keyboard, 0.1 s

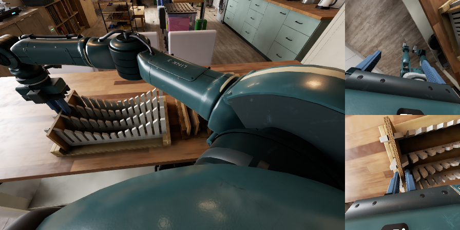R -389 355 331, 0 100 0, 99 0 11, 17. L -376 171 -50, 0 100 0, 70 0 72, 110. Base. Head -46 49. Camera 466, 0 75 66, 100 0 0

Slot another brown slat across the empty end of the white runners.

R> d1 r3
